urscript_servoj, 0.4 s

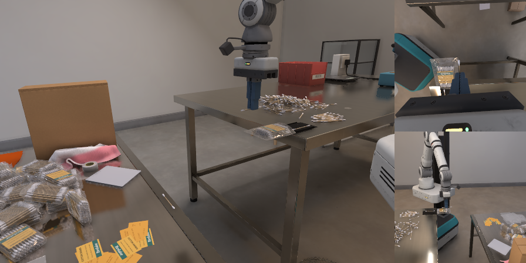R joints -64 29 109 0 42 106, 283 453 694, 0 1 -100, 67 74 1, 1. Torso joints 261. Camera -373 421 838, 91 26 -31, 27 -96 -4
servoj([-1.1118, 0.5000, 1.8970, 0.0040, 0.7352, 1.8477])
rq_move(253)
set_torso([0.261])

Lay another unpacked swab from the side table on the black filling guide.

servoj([-0.9434, 0.4183, 2.0408, -0.0049, 0.6855, 1.7262])
rq_move(254)
